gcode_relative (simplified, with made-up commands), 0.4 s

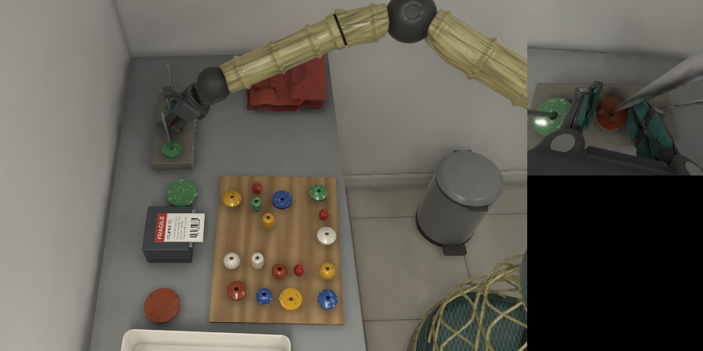R 1116 -289 68, 61 -7 -79, -11 -99 1, 52. Base. Camera 688 596 1234, 10 -54 -84, -98 -18 -1

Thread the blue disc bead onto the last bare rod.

G91 G1 X0.2 Y0.5 Z0.0 A0.0 B0.0 C0.0 S64.2
